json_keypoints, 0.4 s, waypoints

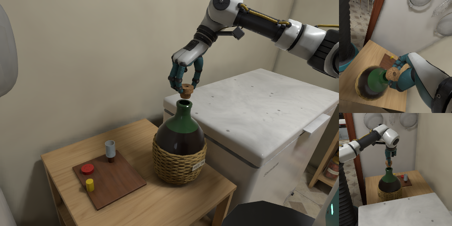R 404 -434 344, 0 0 -100, 44 90 0, 38, tips 15 19 124, 23 72 125, 6 71 125, -10 42 56, -22 42 51. Base. Camera 146 148 608, 41 -77 -49, -86 -50 7
{"arm": {"points": [404.4, -434.0, 463.9, 391.1, -460.0, 343.9, 416.5, -407.6, 343.9], "thumb": [15.2, 18.7, 124.2], "index": [23.5, 72.4, 125.3], "middle": [5.6, 71.4, 124.8], "ring": [-10.0, 41.9, 56.2], "little": [-21.9, 42.2, 50.7]}, "base": [0.0, 0.0, 0.000]}

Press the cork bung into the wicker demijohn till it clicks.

{"arm": {"points": [403.6, -433.5, 461.5, 393.7, -453.3, 341.6, 412.7, -414.1, 341.5], "thumb": [16.6, 38.0, 120.2], "index": [22.5, 63.1, 123.4], "middle": [5.5, 62.8, 122.5], "ring": [-10.4, 41.3, 56.9], "little": [-21.5, 42.2, 50.5]}}
